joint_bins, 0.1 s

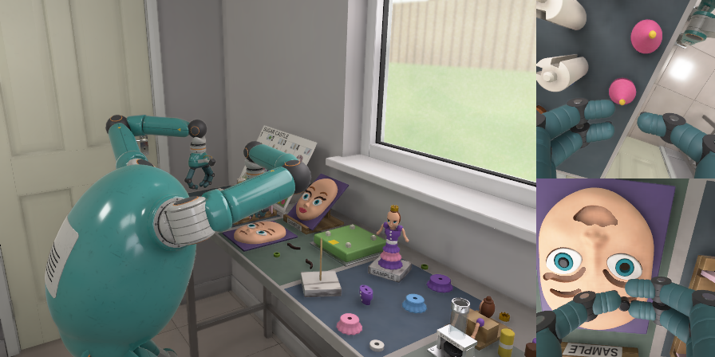R joints 124 28 -76 90 100 -90 -10, 436 85 58, -1 0 -100, -15 99 0, 5, tips 0 -13 130, 12 8 130, -12 10 131. L joints 90 118 -54 128 -66 87 -122, 350 379 96, -2 0 -100, -94 -35 1, 20, tips 0 19 130, 12 -18 131, -12 -18 131. Torso joints 386. Base. Camera -289 -1266 675, 48 83 -30, 86 -50 -1

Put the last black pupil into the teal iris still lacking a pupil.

128 129 128 129 128 128 129 6 128 128 128 128 128 128 128 128 128 128 128 128 128 128 128 128 39 128 128 128 128 128 128 128 128 128 128 128 128 128
